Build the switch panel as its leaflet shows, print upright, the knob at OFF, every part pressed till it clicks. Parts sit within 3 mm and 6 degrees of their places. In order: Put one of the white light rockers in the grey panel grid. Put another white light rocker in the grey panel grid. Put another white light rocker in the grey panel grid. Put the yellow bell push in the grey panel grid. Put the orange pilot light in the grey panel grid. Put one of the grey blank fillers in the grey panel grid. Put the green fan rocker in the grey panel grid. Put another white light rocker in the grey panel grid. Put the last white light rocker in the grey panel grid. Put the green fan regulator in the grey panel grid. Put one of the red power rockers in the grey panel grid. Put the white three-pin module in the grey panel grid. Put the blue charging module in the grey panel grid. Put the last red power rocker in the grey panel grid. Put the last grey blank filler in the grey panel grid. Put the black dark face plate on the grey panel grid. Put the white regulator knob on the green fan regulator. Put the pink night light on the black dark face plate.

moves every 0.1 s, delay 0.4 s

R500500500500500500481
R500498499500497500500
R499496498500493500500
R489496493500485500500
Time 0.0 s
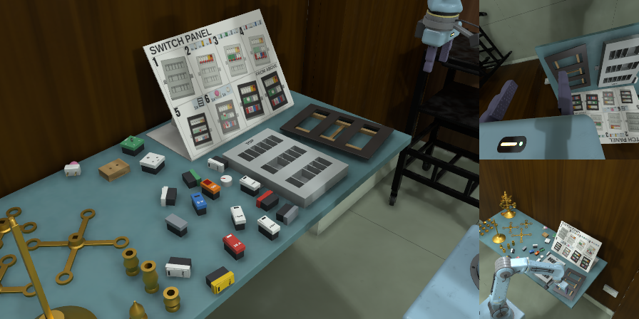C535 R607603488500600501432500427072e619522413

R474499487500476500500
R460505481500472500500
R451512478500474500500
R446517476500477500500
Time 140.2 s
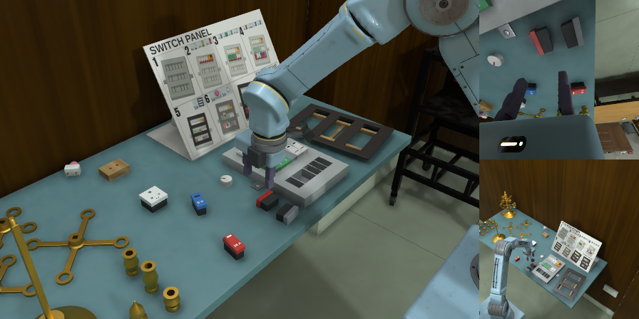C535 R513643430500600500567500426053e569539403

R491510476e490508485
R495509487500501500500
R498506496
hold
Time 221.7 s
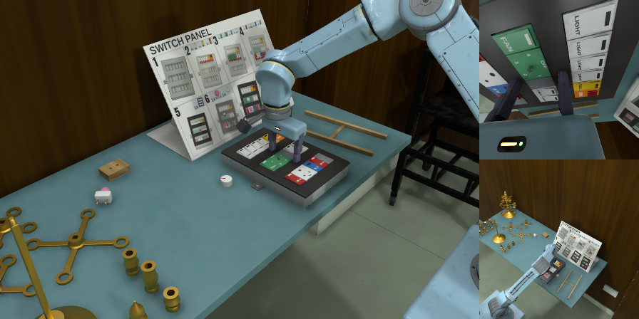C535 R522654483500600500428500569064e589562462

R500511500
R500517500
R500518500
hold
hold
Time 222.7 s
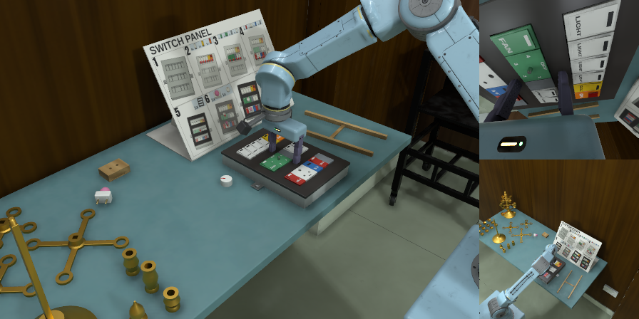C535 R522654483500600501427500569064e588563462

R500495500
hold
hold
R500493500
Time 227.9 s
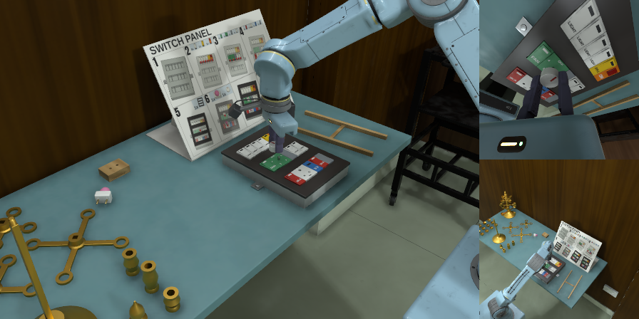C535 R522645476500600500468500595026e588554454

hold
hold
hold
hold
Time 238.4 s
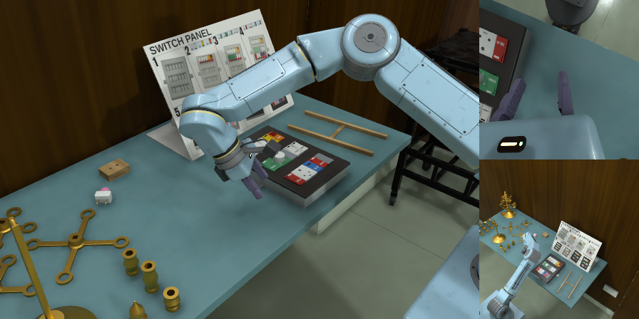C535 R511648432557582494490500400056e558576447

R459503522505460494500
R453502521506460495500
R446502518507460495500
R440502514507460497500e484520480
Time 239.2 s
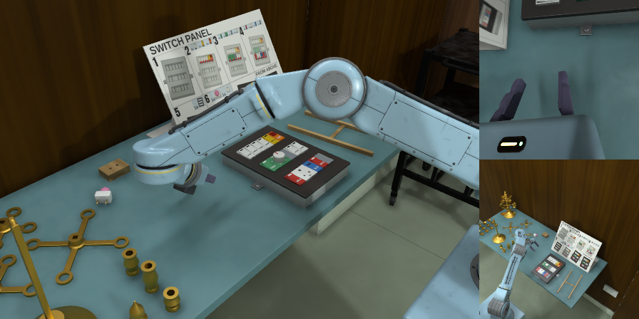C535 R481649448536566566588499453056e539583420

R442504488506468502500
R453504488505473502500
R467503491503481502500
R480503494501488502500
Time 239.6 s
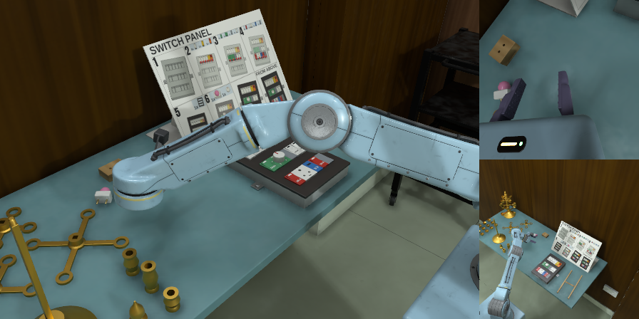C535 R453650448496556583600499506056e533594413

R490503497500493502500
hold
hold
R500500501500500500500
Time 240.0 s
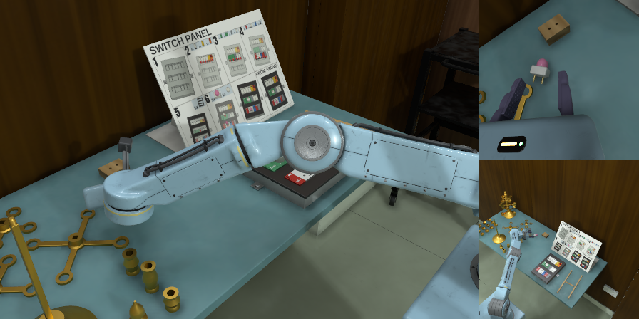C535 R436651444467551580592499538056e530602408

hold
R500500500
hold
hold
hold
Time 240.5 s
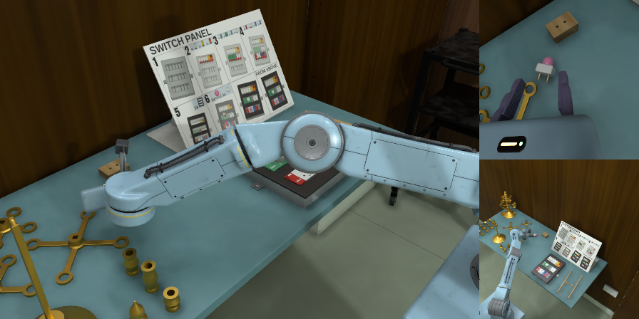C535 R434652443464550579591500542056e530602409

hold
R498503502
R496506504
R494512508
R492515511
R492515512500501500500
R494511510
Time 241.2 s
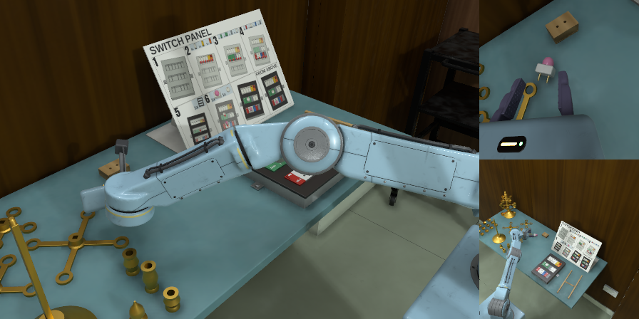C535 R434653444464550579591500542056e530603409

R497507507
R498504505500500500495
hold
R498501500
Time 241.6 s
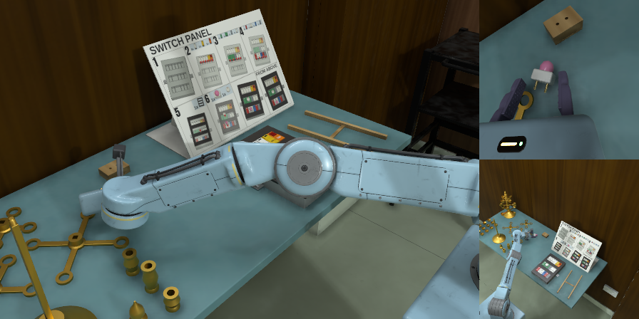C535 R430658448464550579591500541056e528613407

hold
R500500499500499500471
hold
hold
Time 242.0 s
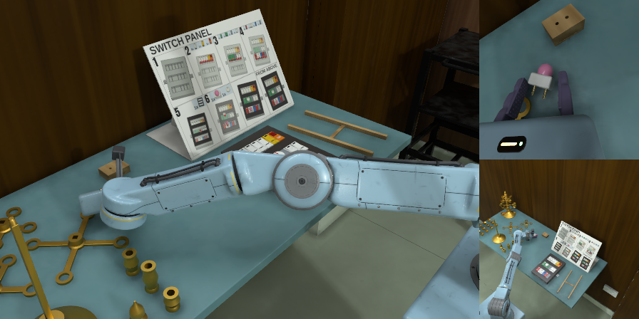C535 R430660450465550579591500541051e528619406

hold
hold
hold
hold
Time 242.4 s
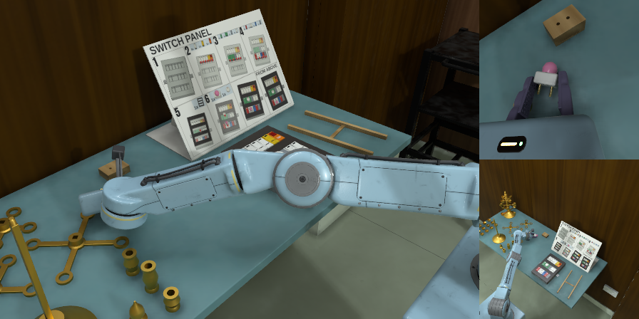C535 R429660450464550579591500542037e528618406

hold
R499493500
R501485500500501500500
R511482500500504500500
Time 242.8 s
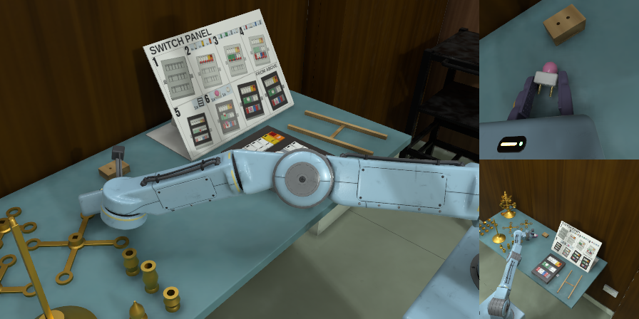C535 R429660450464550579591500542036e528618406

R522484502500506500500e507461519
R530487503500508500500e512458521
R537492503500509500500e512459518
R542496502500509500500e513461516
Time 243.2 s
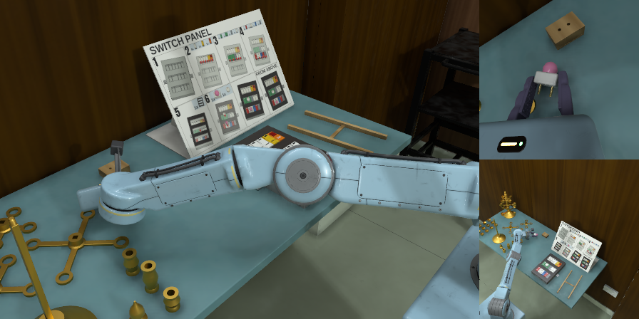C535 R430656450465550579591500541036e528616406

R549498503500511500500e516462515
R557501504500513499500e517464514
R559504504500513499500e516469513
R557508504500513500500
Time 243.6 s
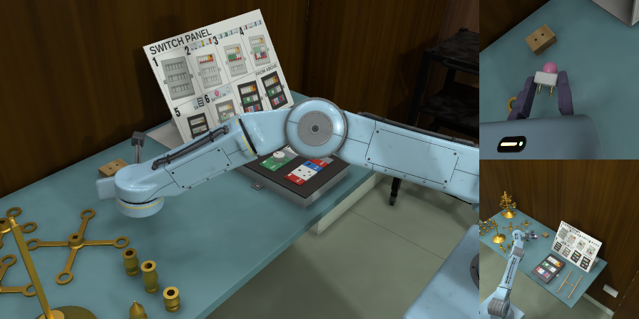C535 R444651451474550583595500530036e532598414

R545513503500511500500
R531518502500509499500
R516519501500506499500
R506516500
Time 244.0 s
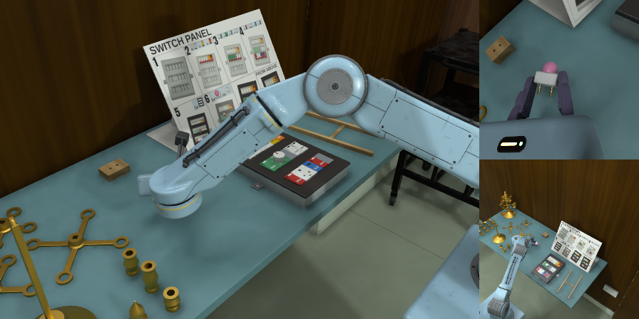C535 R468652453488550586599500513036e539583421

R501509500
R500504500
R500502500
R500502500499500500500
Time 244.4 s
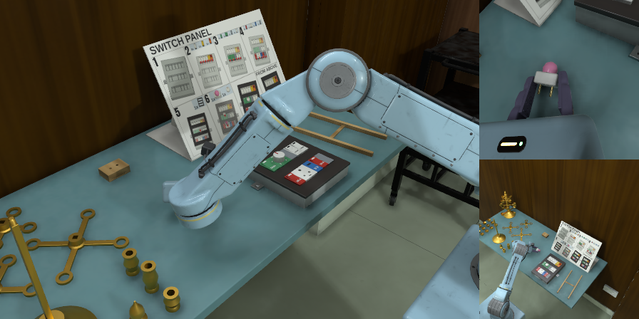C535 R479659453498549587600500502036e541581423

hold
hold
hold
R500501500500500500520
hold
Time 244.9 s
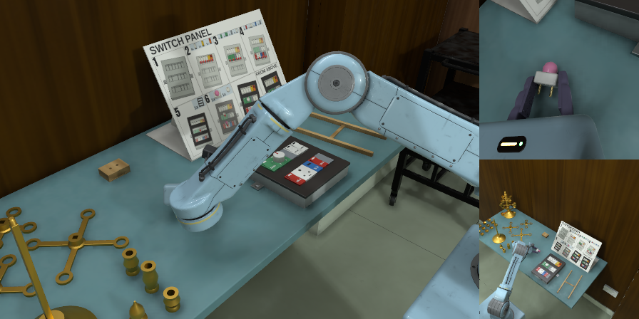C535 R480660453498550587600500502036e540582423

hold
hold
hold
hold
hold
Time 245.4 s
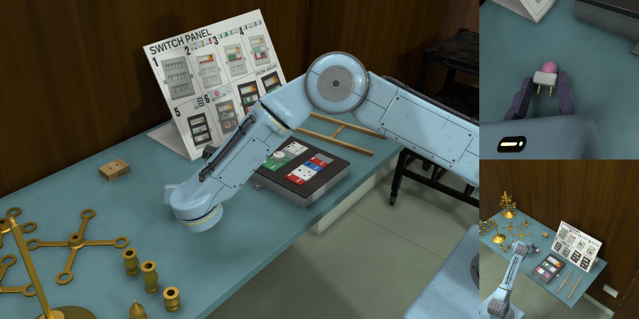C535 R480660453498550587600500502046e540582423

R501492500
R504484500500502500500
R520479503499512500500e508486503
R537480506498523500486
R549483509497532500500
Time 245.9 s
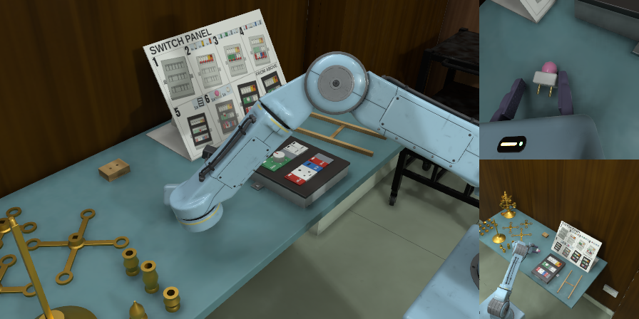C535 R480660453498550587600500502056e540582423

R554488507497538500500
R552491503497541501500e508496512
R548492497498541501500e509499515
R541493492498541501500e508500515
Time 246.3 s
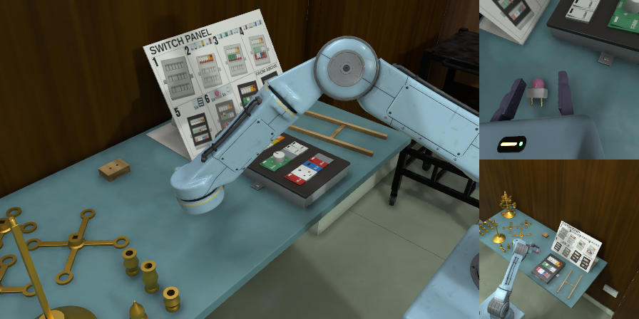C535 R491652455518552584598501479054e544576424

R535494488498541502500e508501516
R526495485498541503500e508503517
R518496483499542503500e508506519
R509496482499542502500e507508519
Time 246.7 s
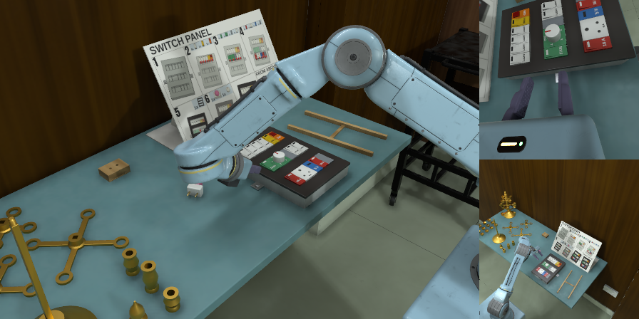C535 R512648455560555558570500428042e548573428

R501497481499541502500e508510521
R492498482500541503500e508513522
R484498485501541503500e509514522
R476499489501541503500e507517522
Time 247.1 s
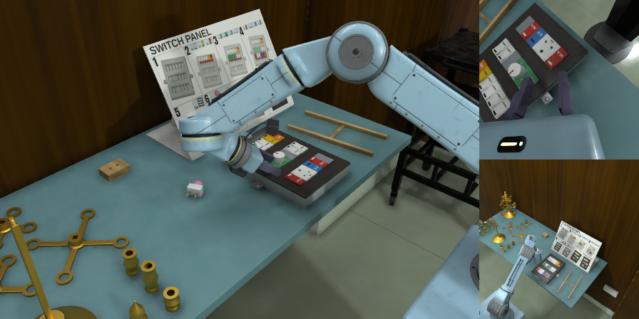C535 R522646449579560513516501401042e551574436

R469500493501541503500
R464501499502541502500
R459501505502541502500
R455503511503540502500
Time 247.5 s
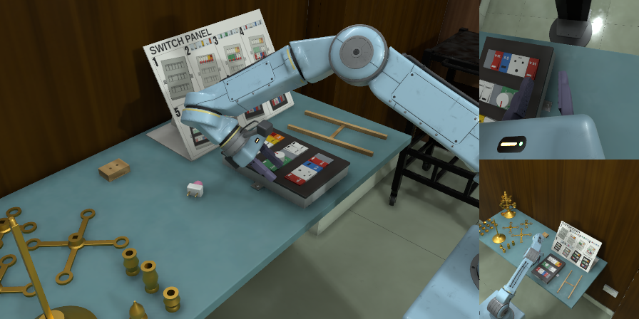C535 R518645442570564467457500410042e555579445

R452504517503541501500
R450506524503541501500
R450508529503540501500
R456509529503536500500
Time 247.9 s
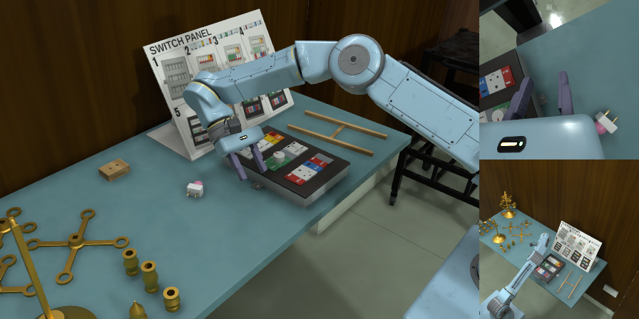C535 R502645442538567436414500449042e556586451

R464510525503529500500
R476510518502521500500
R485508510501513500500
R493504505e502506503
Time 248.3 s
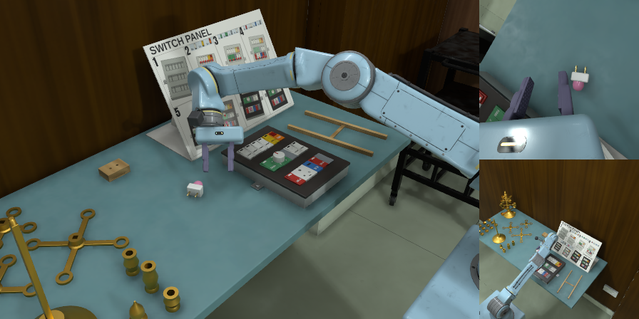C535 R481647452497571429400501505042e555595453

R497502502501502501500e501503504
R499501501
R500500499500501500500
hold
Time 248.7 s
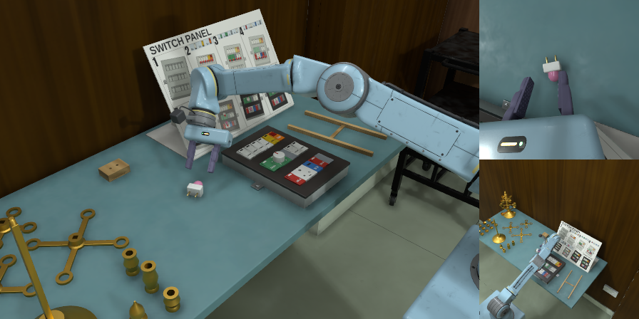C535 R472650459479572434405501531042e553600454

hold
hold
hold
hold
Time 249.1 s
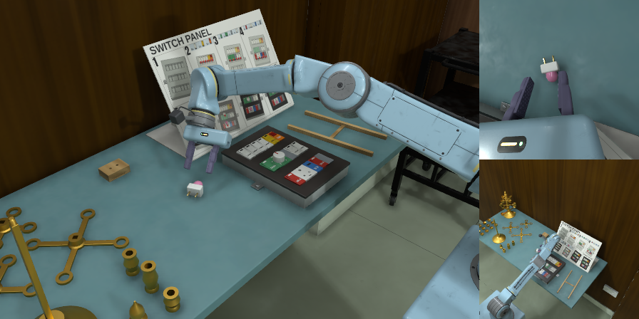C535 R472651459478572435405500532042e554601455

R500502500497499501500
R500504500494499502500
R499510499488499504500
R499514496484498505500
R498520493486498504500
R497519489492499503500
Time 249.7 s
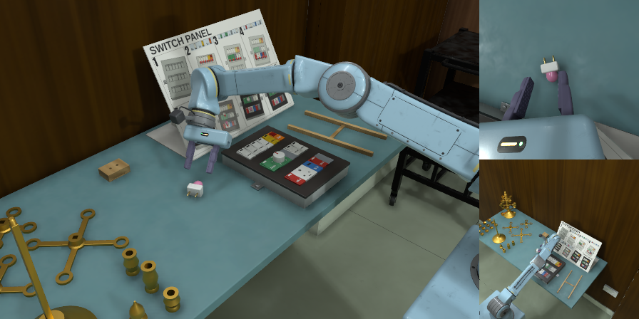C535 R472651459478571433405500532042e554602455

R498514490
R499509494499500500495
R500504497
R500501498500500500480
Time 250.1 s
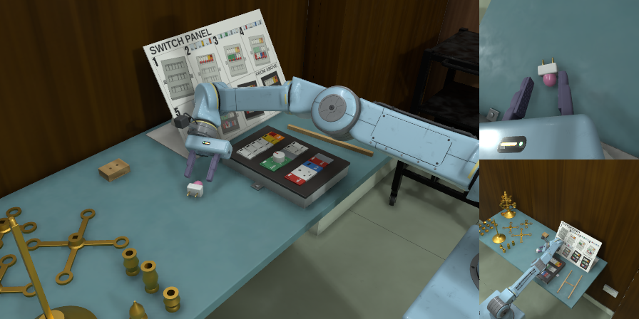C535 R471657457476556421404501529042e552616455

hold
hold
hold
hold
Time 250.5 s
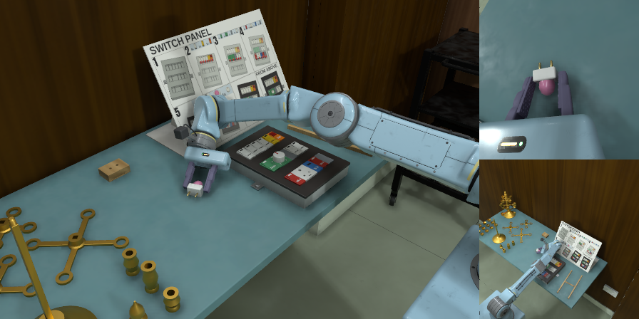C535 R471661454476553419404501529037e552618455

hold
hold
hold
R500493500
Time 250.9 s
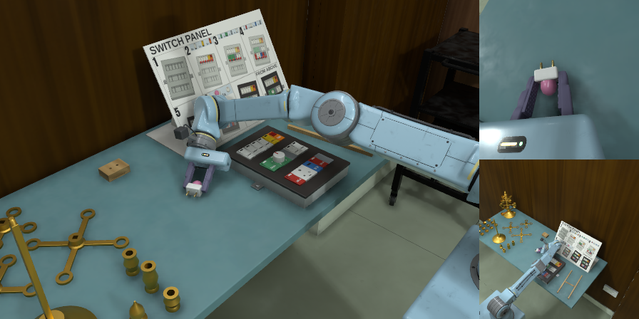C535 R471661454475553419404500529033e552617455

R501485500501501500500
R503484501503504499500
R505488502506508498500
R509490502508512497500
R514489502510514495500
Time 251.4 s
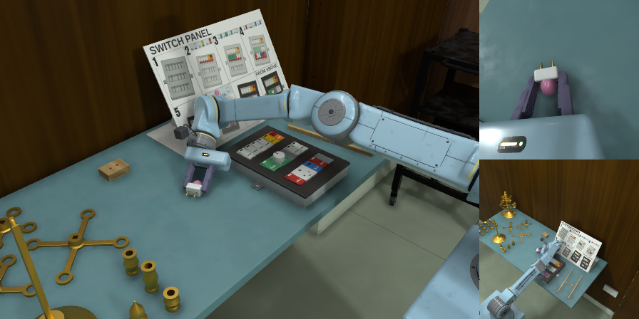C535 R471660454475553419404500529032e552616456

R517489503511515494500
R521490503513518492500
R527490504514522489500
R532489505515525487500e522436475
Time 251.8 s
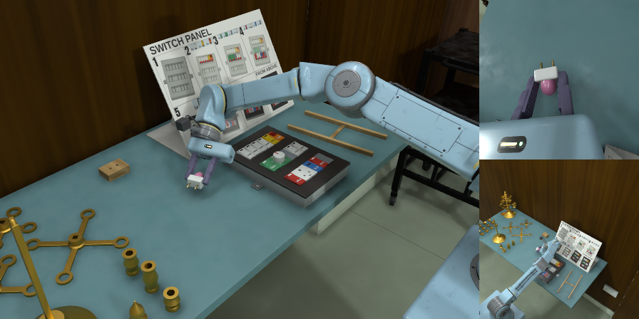C535 R473655454468560426408500540032e560600461

R536489505515527483500e515438462
R540490505514529480500
R542490504513530479500
R542490505511530478500
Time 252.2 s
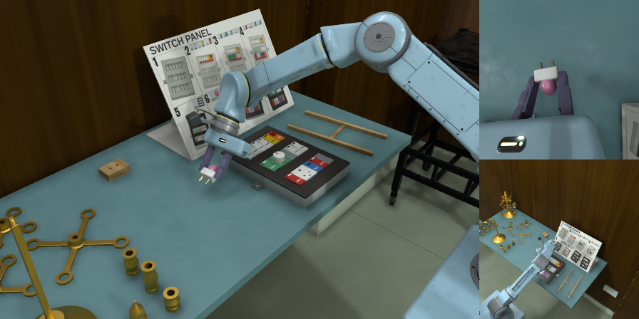C535 R482650456459576449423501563032e571574459

R542491505508530476500
R541492504505530475500
R542494505502531475500
R542494504500531475500
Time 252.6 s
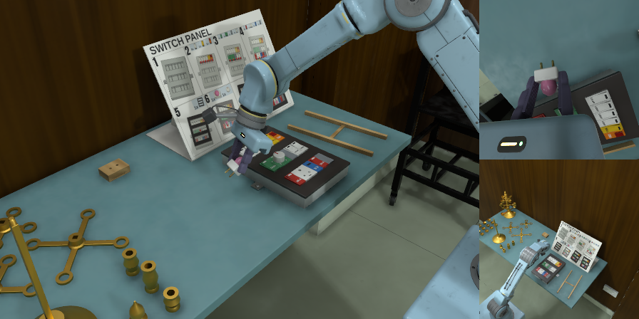C535 R499646458467593483457501590032e575550439

R541496503497530475500
R539498502493530475500e488511505
R538500502490530476500e489515514
R532503502490528479500e490517518
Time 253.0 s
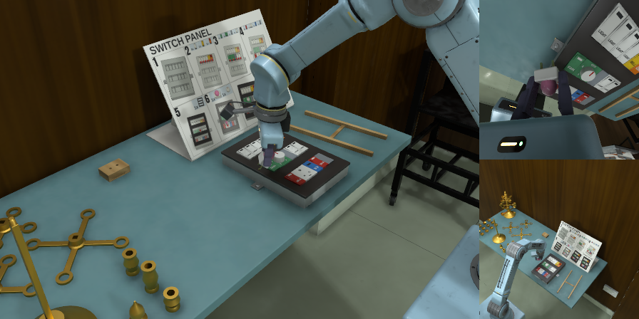C535 R517642460497600499502501600032e571543421

R524507500490524483500
R516510500491518488500
R507512500495509494500
R501510500498503498500
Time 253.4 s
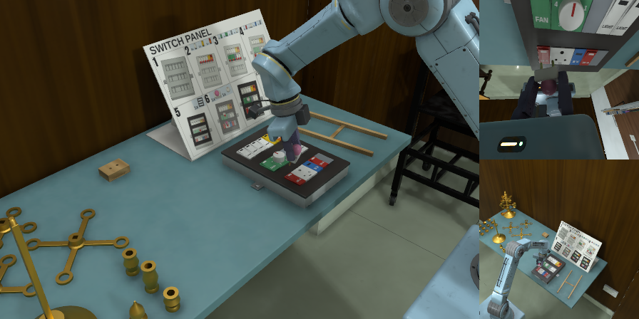C535 R535640462529594484546501589032e567546422

R500506500
hold
hold
hold
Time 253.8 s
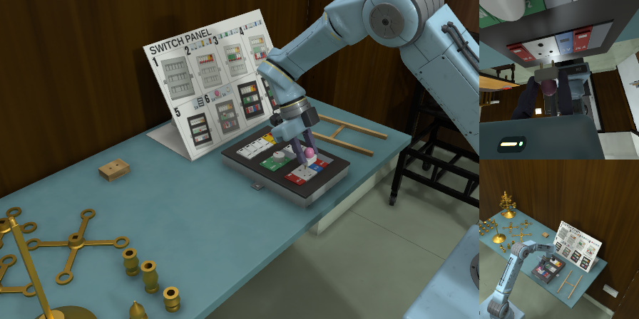C535 R542644462538585464568500573032e564553429

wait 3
R499501500501500500500
R498503500
R499505499
R500507500
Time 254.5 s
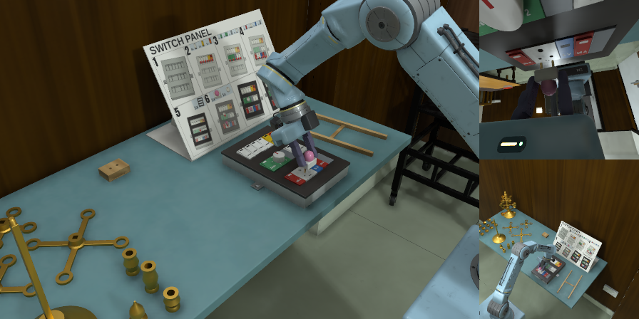C535 R542645462538585464568500573032e563554429

R500507500
R500506501
R500504501
hold
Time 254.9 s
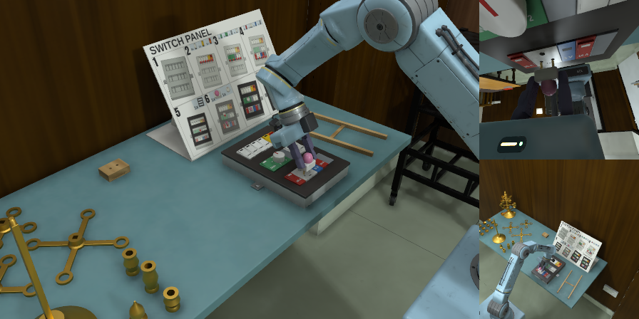C535 R542647462538585464568500573032e562554429

hold
R500507501
R500512501
R500515501
R500517500
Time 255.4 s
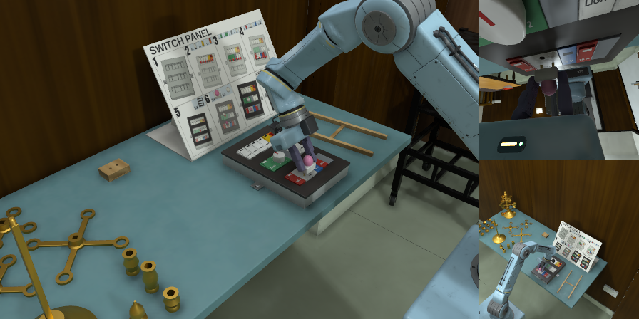C535 R542648461538585464568500573032e562555430

R499517500
hold
hold
R499507501
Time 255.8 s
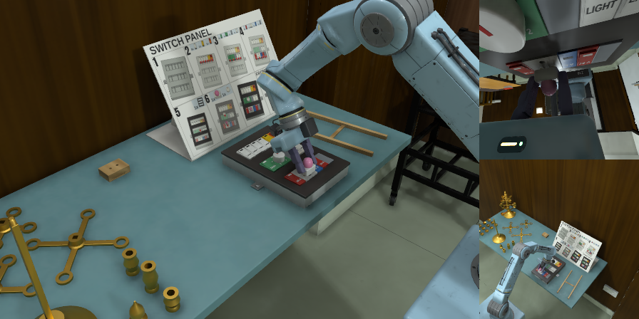C535 R542650462538585463569501573032e561556430

R499501501
R499499501
R499498501502500500510
hold
